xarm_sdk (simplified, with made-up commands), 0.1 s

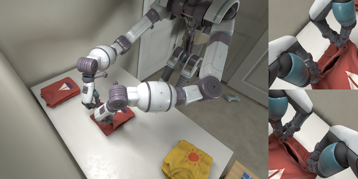R 849 1 126, -34 4 -94, 89 34 -30, 0, tips 21 52 153, 31 63 154, 6 66 155. L 848 126 123, -33 -2 -94, -86 42 29, 0, tips 21 -50 154, 34 -65 156, 6 -62 154. Base. Camera 1062 527 841, -48 -49 -73, -75 66 5
right.set_servo_cartesian([849.4, 1.2, 126.4, -162.2, -8.6, 108.4])
right.set_gripper_position(0)
right.move_thumb(21.1, 51.9, 152.9)
right.move_index(30.6, 62.6, 154.5)
right.move_middle(5.9, 66.1, 154.9)
left.set_servo_cartesian([848.3, 125.8, 123.4, 162.7, -8.9, -113.0])
left.set_gripper_position(0)
left.move_thumb(21.4, -49.8, 154.2)
left.move_index(34.0, -64.7, 155.5)
left.move_middle(5.9, -61.9, 154.2)
base.move(0.0, 0.0, 0.0)

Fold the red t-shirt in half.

right.set_servo_cartesian([860.4, 0.4, 104.5, -161.7, -8.9, 107.8])
right.move_thumb(24.4, 76.8, 142.6)
right.move_index(28.8, 46.5, 147.1)
right.move_middle(6.6, 57.7, 151.2)
left.set_servo_cartesian([859.1, 124.9, 102.5, 161.7, -9.1, -112.9])
left.move_thumb(24.3, -79.9, 141.8)
left.move_index(29.0, -44.7, 146.8)
left.move_middle(6.6, -53.9, 149.9)
base.move(-0.2, 0.0, 0.0)
